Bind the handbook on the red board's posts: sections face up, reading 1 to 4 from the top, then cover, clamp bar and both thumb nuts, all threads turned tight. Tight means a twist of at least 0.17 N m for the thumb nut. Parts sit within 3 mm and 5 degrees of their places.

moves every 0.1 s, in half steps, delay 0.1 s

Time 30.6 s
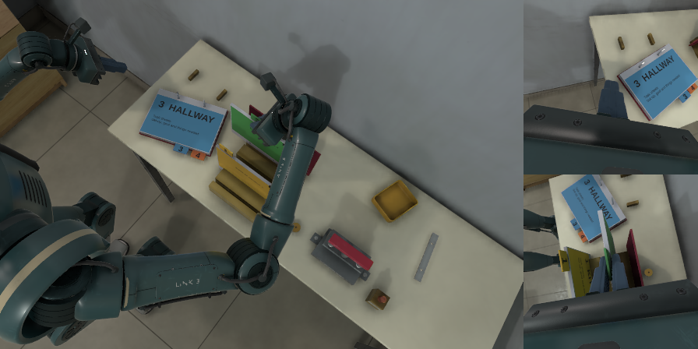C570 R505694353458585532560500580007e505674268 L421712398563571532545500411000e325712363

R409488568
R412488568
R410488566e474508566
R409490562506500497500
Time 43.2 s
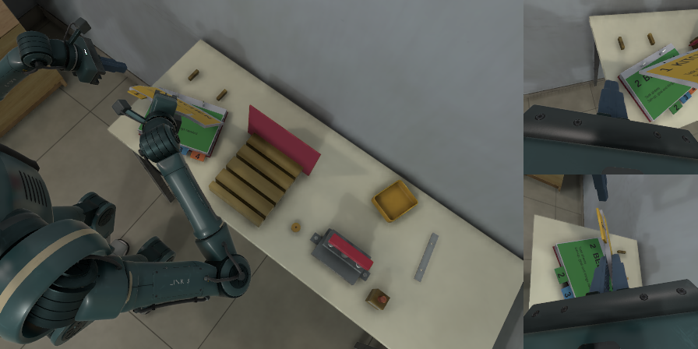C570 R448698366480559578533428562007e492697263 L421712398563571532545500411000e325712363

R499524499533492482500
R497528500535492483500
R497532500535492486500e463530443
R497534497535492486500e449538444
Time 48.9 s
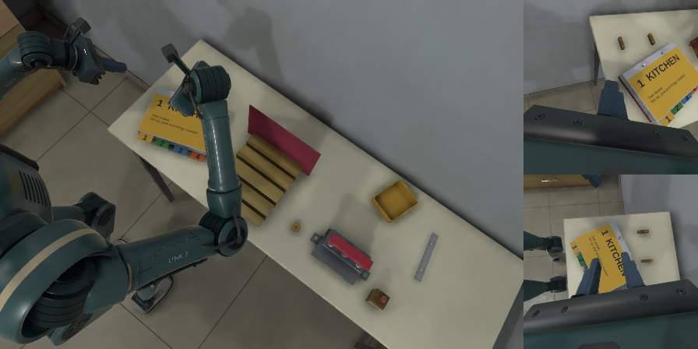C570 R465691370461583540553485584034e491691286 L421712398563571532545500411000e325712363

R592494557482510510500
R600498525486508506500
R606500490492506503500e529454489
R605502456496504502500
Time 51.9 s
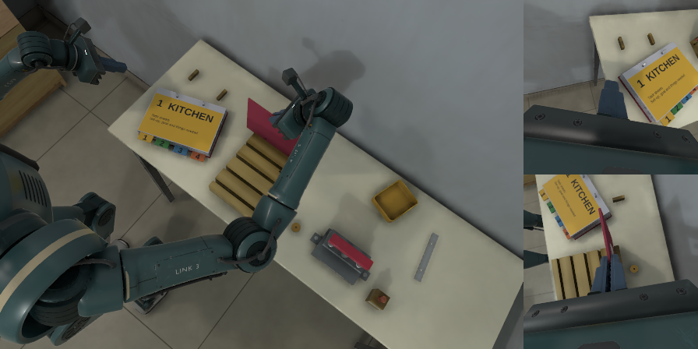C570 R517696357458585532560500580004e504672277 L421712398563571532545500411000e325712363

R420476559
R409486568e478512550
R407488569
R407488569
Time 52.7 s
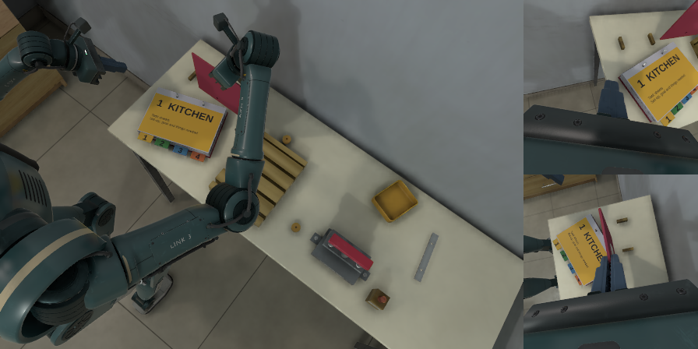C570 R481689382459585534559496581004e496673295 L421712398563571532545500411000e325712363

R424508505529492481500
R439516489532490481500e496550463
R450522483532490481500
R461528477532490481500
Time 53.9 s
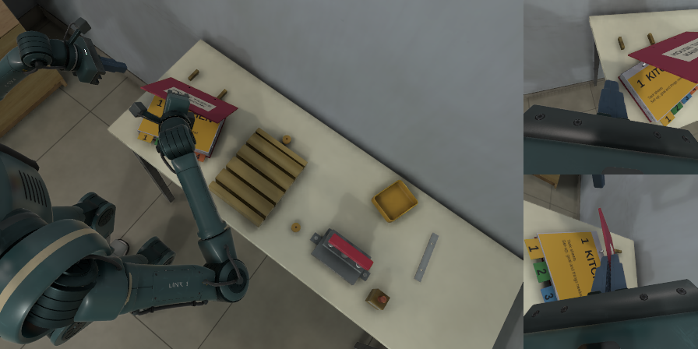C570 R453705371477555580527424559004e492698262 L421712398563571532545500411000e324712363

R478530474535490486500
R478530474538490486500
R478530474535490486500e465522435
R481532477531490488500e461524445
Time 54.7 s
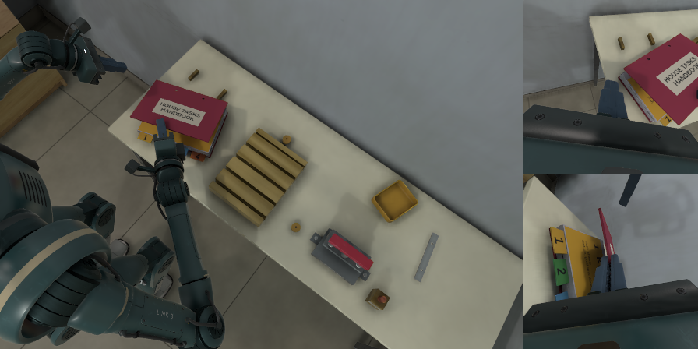C570 R445718362473521594508403524004e480706238 L421712398563571532545500411000e324712363

R500506500
hold
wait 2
R500500503
R500504500e496504499
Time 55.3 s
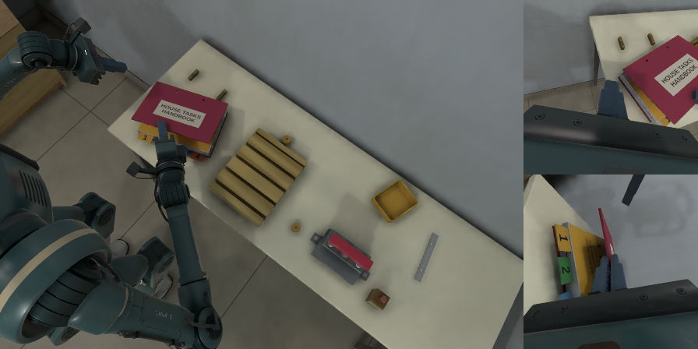C570 R445720362473521594507403523004e479707237 L421712398563571532545500411000e325712363

R498506496e493504496
R497506494e491504492
R497506494e490504493
R500508497e493504496
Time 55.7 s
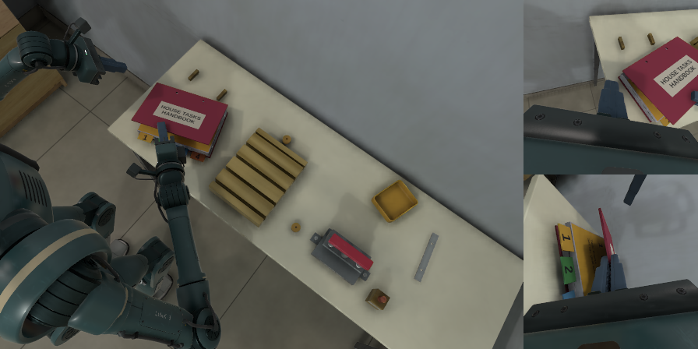C570 R445721362473521594507403523004e478708237 L421712398563571532545500411000e325712363

R500510497e494504497
R500510500e496502499
R500510500500500500500e497502500
Re497500500
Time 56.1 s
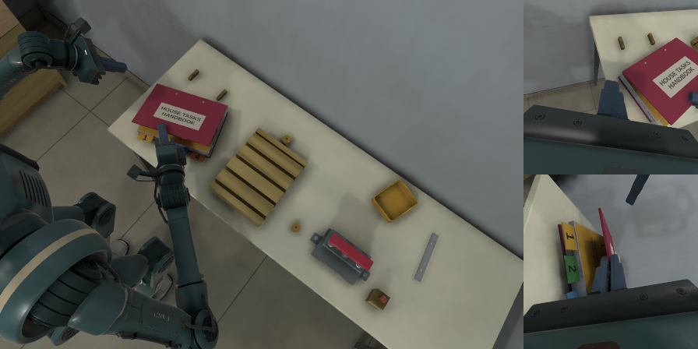C570 R445723361473520594507403523004e477709236 L421712398563571532545500411000e325712363

hold
hold
hold
R500502500493500502530
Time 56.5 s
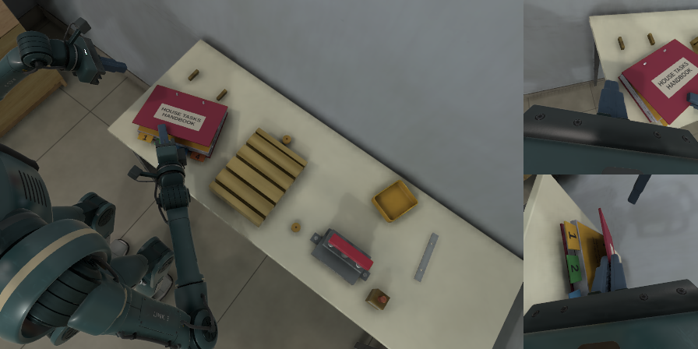C570 R445723361473520594507403523004e476709236 L421712398563571532545500411000e324712363

R500504500486500503500
R500508497478500506500
R498510496469500509500
R497508492465500511500
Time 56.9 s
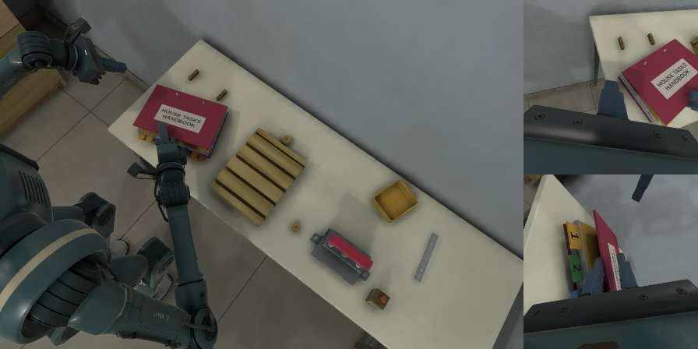C570 R445725361473529592510406532027e476709237 L421712398563571532545500411000e324712363

R494506486465500511500
R494506480465500511500
R494504475465500511500
R492504471462500511500
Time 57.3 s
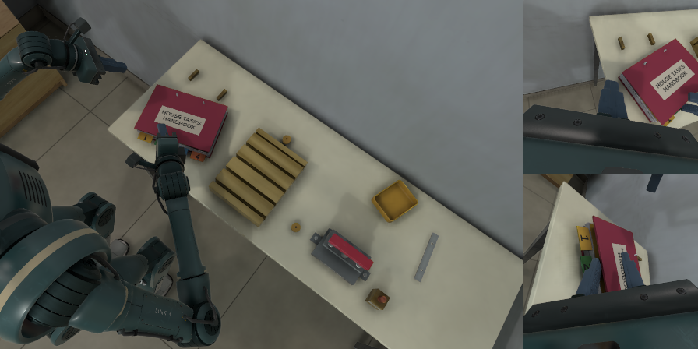C570 R444726358469548582517418555034e478709241 L421712398563571532545500411000e324712363

R491500469462500511500
R491482472464500512500
R498464473466502512500
R527454465474510514500
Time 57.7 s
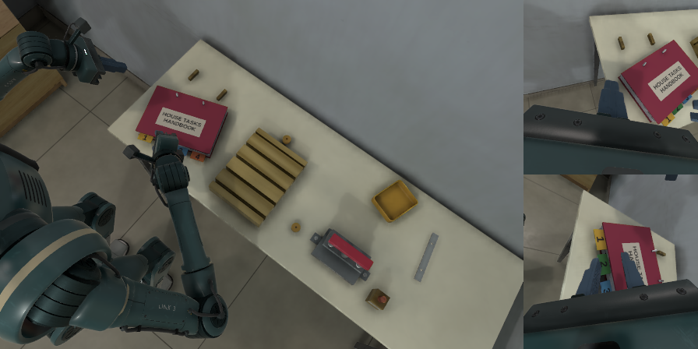C570 R442725352465566567523437574034e482707245 L421712398563571532545500411000e324712363

R559458457483520515500e529468467
R585472453492528514500e522460430
R595484455499532516500e516452410
R599490453502534516500e510444405
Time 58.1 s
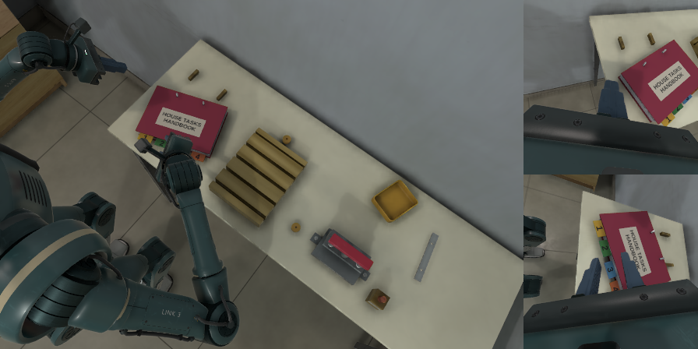C570 R453717344466571562539451578034e488700240 L421712398563571532545500411000e325712363

R600492452503534514500
R602492453502534513500
R600494454502534513500
R600492454502534513500e482458437
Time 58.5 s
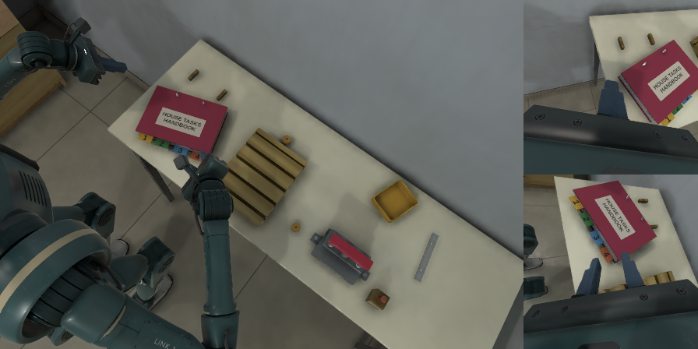C570 R474715334475567570562456564034e489687221 L421712398563571532545500411000e325712363

R602492453502534513500
R600492452503534514500
R602494450503536514500
R602494450502536513500
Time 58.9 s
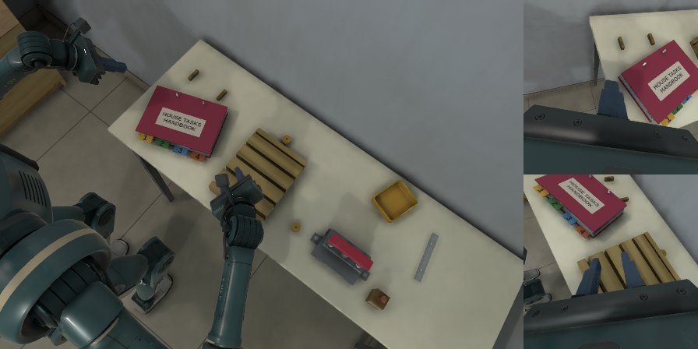C570 R496713323486563576580462546034e484681209 L421712398563571532545500411000e324712363

R603494451502534513500
R603492451503534514500
R602494450502534516500
R603494449500536514500
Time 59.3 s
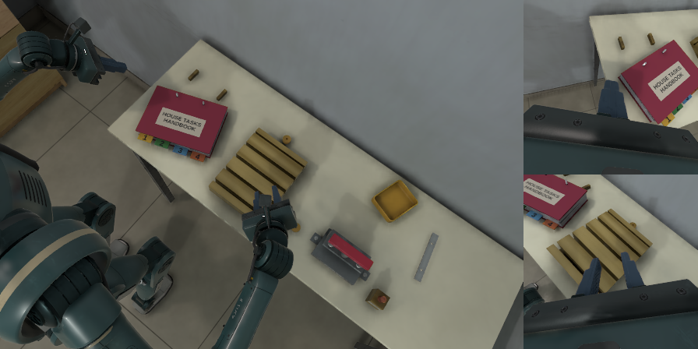C570 R517712313500561579593470523034e479684205 L421712398563571532545500411000e324712363

R603492449502536513500
R602492450502534513500
R602494450502534513500
R603494449502536513500
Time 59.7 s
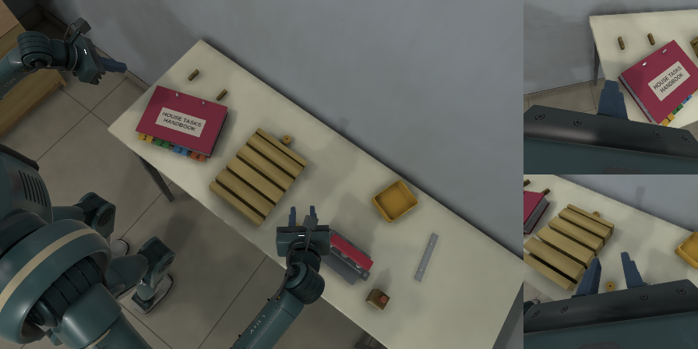C570 R539710302514561578598480498034e479684206 L421712398563571532545500411000e324712363

R603492446502536513500
R602492447503534514500
R600494449503534514500
R595494452502532513500
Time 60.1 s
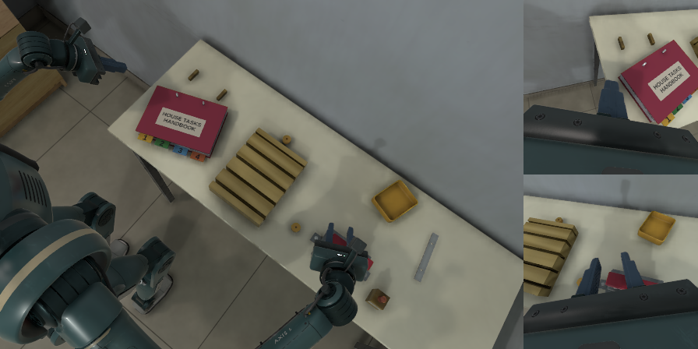C570 R560709290527562574596491474034e484681208 L421712398563571532545500411000e324712363

R582494456500530511500
R564496467500524508500
R549498474500518506500
R526498486
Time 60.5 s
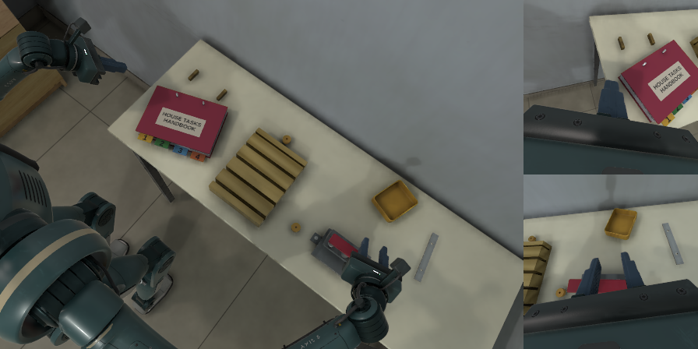C570 R578708281536564568589499454034e490675212 L421712398563571532545500411000e324712363

hold
hold
hold
hold
B502496500
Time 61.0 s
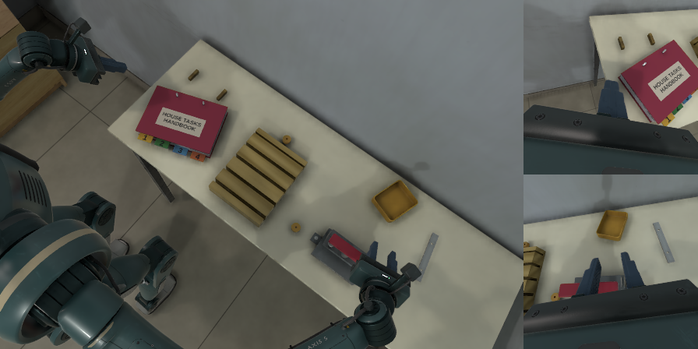C570 R581708280538564567587500451034e491674213 L421712398563571532545500411000e324712363

B505490500
B510483500
B514477500
B517472500
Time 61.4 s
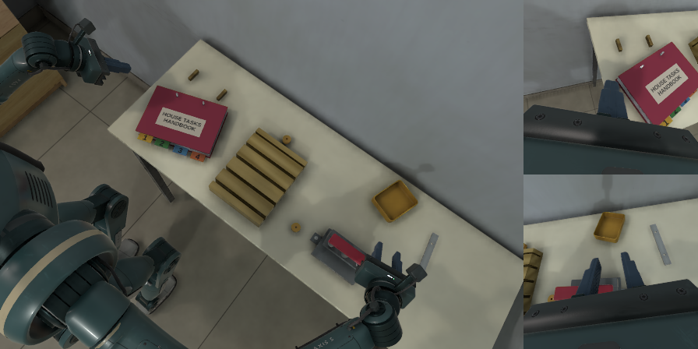C570 R585708279538564567587500451034e496674212 L425712397563571532545500411000e329712363

B518468500
B519465500
B520465500
B520466500
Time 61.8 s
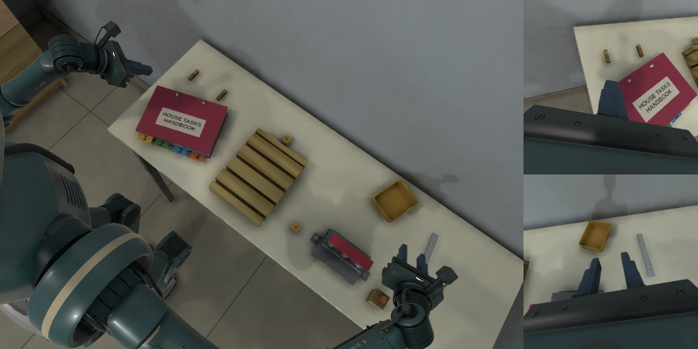C570 R600708278538564567587500451034e511674211 L440712396563571532545500411000e344712361

R500500500 B518469500
B516472501
B513477501
B510483500
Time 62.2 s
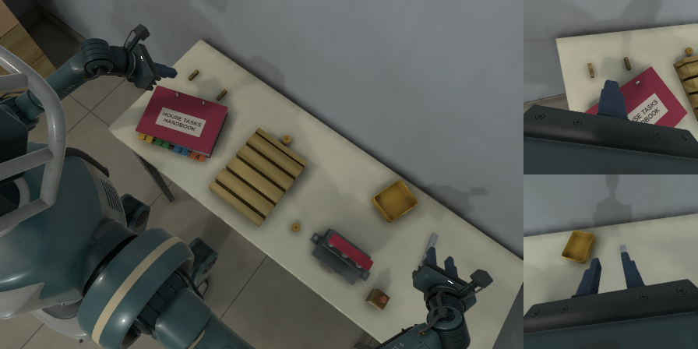C570 R616708277538564567587500451034e526674210 L456712395563571532545500411000e359712360

B506490499
hold
hold
R500514503 B500500500
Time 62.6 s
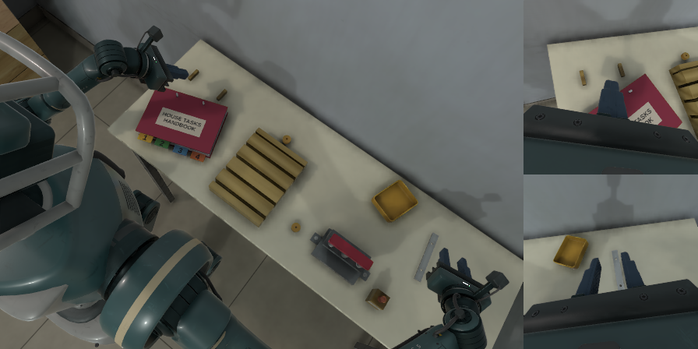C570 R622708276538564567587500451034e532674210 L462712395563571532545500411000e365712360

R503534506
R507558507
R509572508
R507580510500502500500
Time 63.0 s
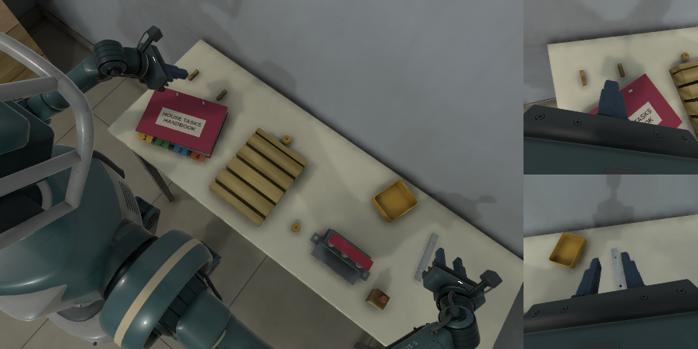C570 R622715277538564567587500451034e532676211 L461712395563571532545500411000e365712360

R507580510
R504566507
R502548504
R500536500
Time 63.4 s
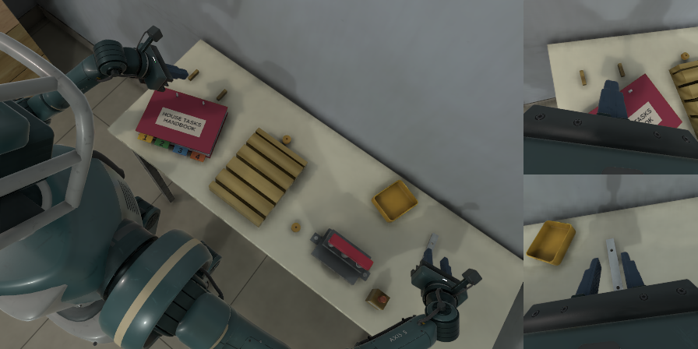C570 R623731279538564567587500450034e532684218 L461712395563571532545500411000e365712360

R500528500
R500514500
R500504500
hold
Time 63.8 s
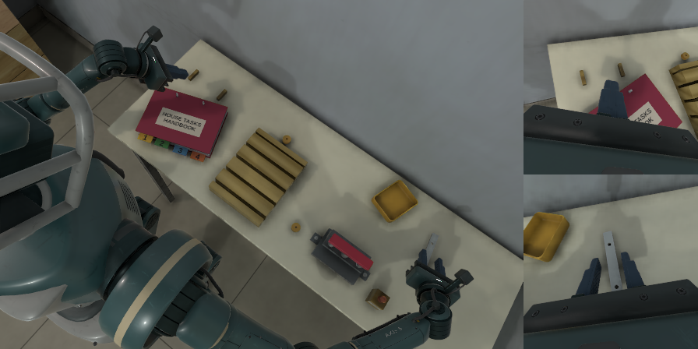C570 R623737280538564567587500450034e532686221 L461712395563571532545500411000e365712360

hold
R503508503
R504514507
R505518510
R504516507
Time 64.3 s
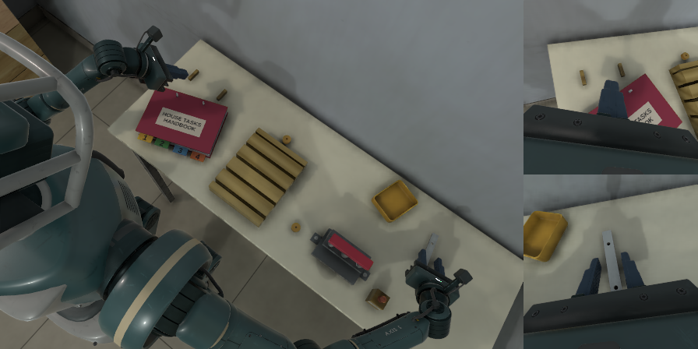C570 R624738280538564567587500450034e533687222 L461712395563571532545500411000e365712360

R503510506
hold
hold
hold
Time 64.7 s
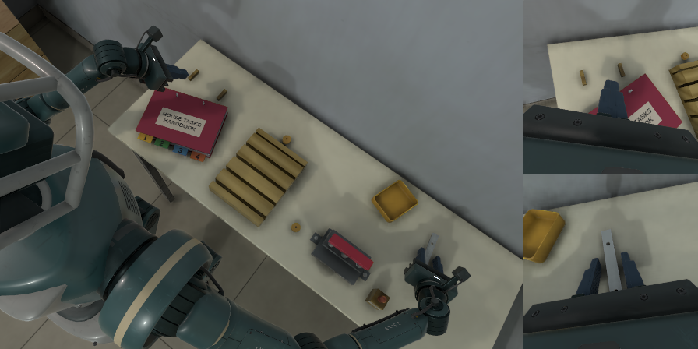C570 R624740281538564567587500450034e533688225 L461712395563571532545500411000e365712360

R500500500500500500467
hold
hold
hold
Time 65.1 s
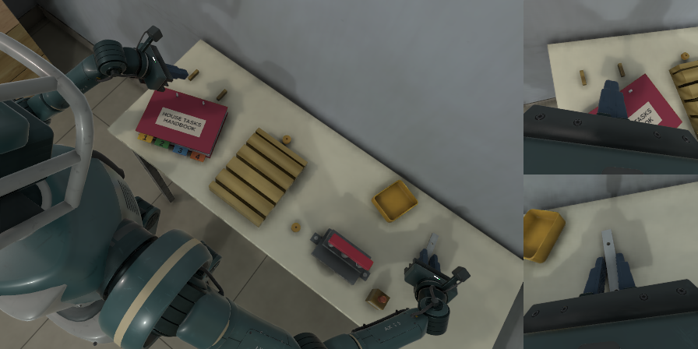C570 R624740281538564567587500450018e533688224 L461712395563571532545500411000e365712360

hold
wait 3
R499482501
R499460501
R492430506500498500500
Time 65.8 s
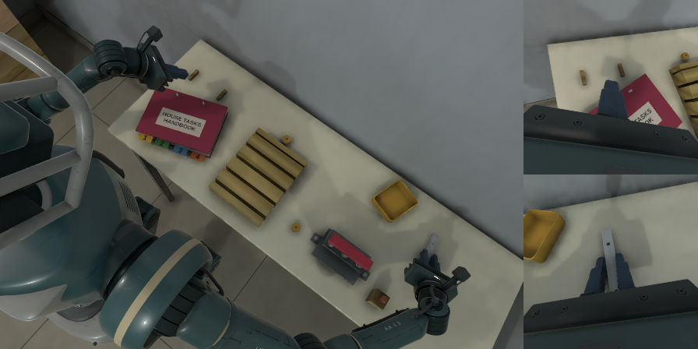C570 R624739281538564567587500450017e533688224 L461712395563571532545500411000e365712360

R481412512500492500500e500464462
R458412527500484500500
R438426540500476500500
R417454554500468500500
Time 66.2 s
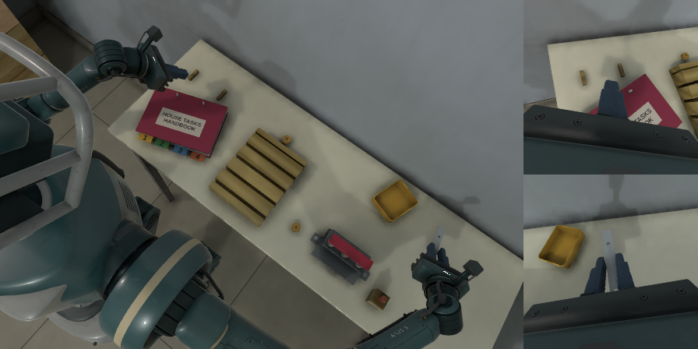C570 R620723284535564568589500455017e533680216 L461712395563571532545500411000e365712360

R404478561500464500500
R400494563501462501500
R397498563501462501500
R397500563500462500500
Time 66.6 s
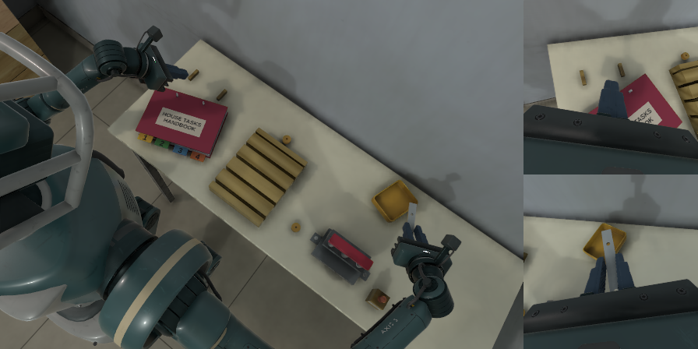C570 R601716296517564575598500478017e531678212 L461712395563571532545500411000e365712360

R396500561500462500500
R399500561500462500500
R397502560500462500500
R397500560500462500500
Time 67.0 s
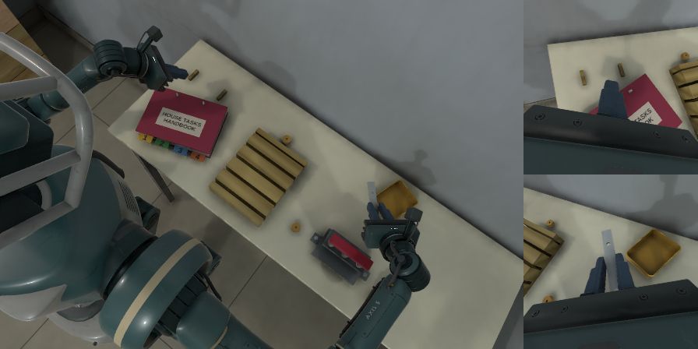C570 R580716309496565576600500505017e531680212 L461712395563571532545500411000e365712360

R399500558501462501500e508520529
R400500557501462501500e510526539
R399500558500462500500e511526544
R399498558500462500500e510526551
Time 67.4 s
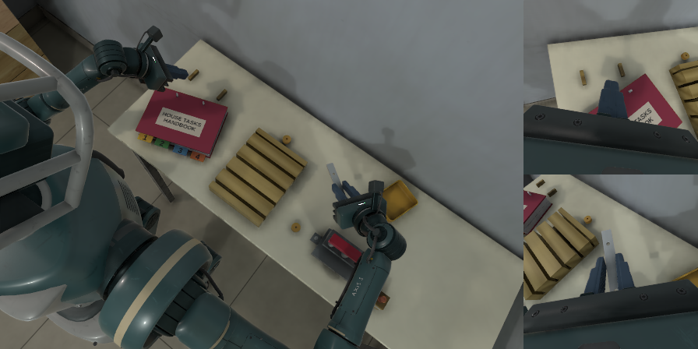C570 R558717322475564573595500533017e533683218 L461712395563571532545500411000e365712360

R400500557500462500500e507530556
R401500555500462500500e505534565
R401500555500464500500
R400500557500462500500
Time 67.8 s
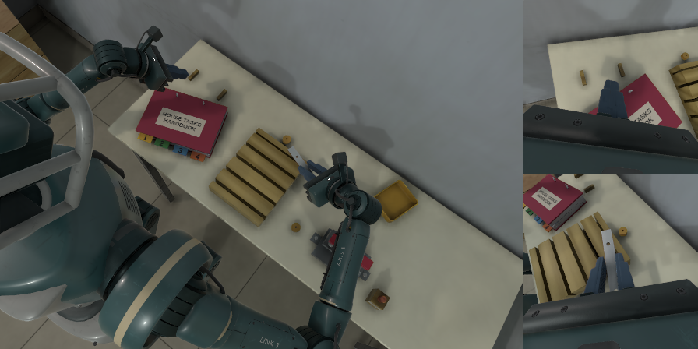C570 R537717334456564563582500557017e535689230 L461712395563571532545500411000e365712360

R401500555500462500500
R401500555500464500500
R401500555501464501500
R403500554501464501500
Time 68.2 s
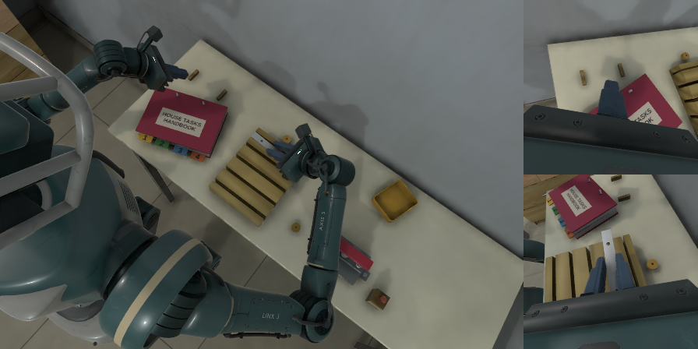C570 R515717347441565548563500578017e534695248 L461712395563571532545500411000e365712360

R404502553500464500500
R408508551500464500500
R418514546500468500500
R442520533500478500500
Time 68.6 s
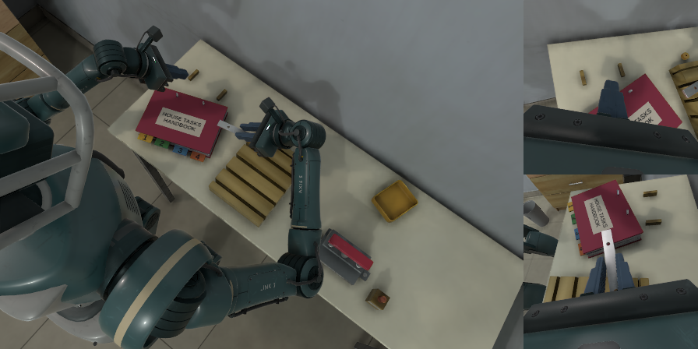C570 R495717358430564531540500592017e531698268 L461712395563571532545500411000e365712360

R465524519500486500500
R488516507
R496506502
R500500500
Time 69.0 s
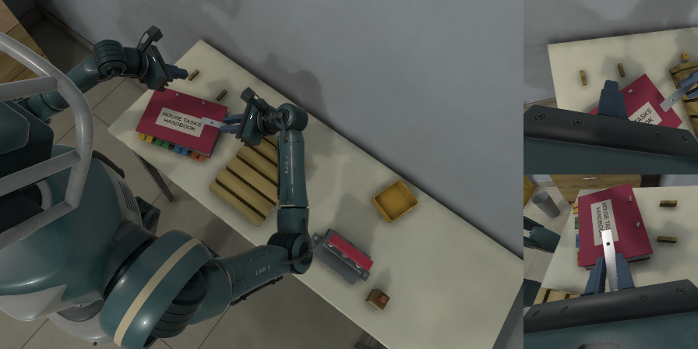C570 R486721363426564522528500596017e527699277 L461712395563571532545500411000e365712360

hold
hold
B500504500
B500508500
B500509500
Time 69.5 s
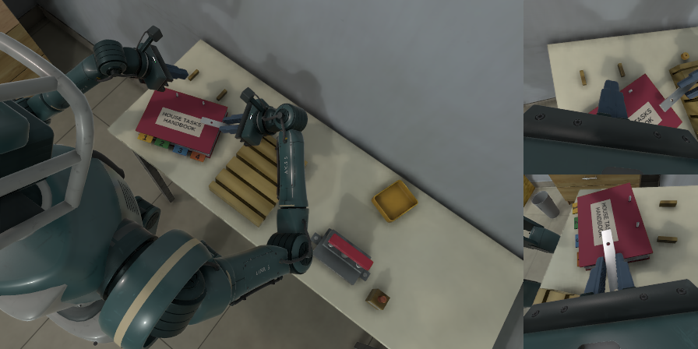C570 R486721363427564522529500596017e526699277 L461712395563571532545500411000e365712360

hold
B500502500
hold
B501502500
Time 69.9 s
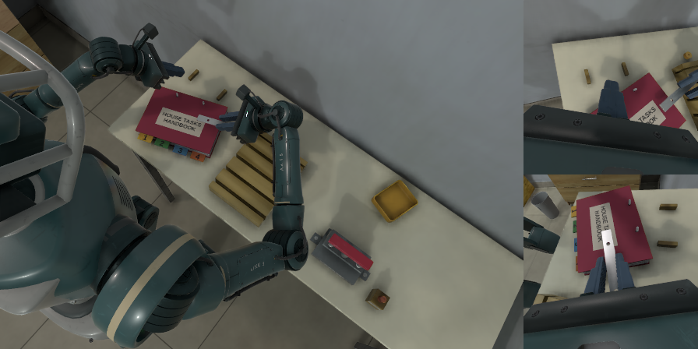C570 R484721364427564522529500596017e524699278 L459712396563571532545500411000e363712361

B501503500
B500505500
B500505500
B500506500
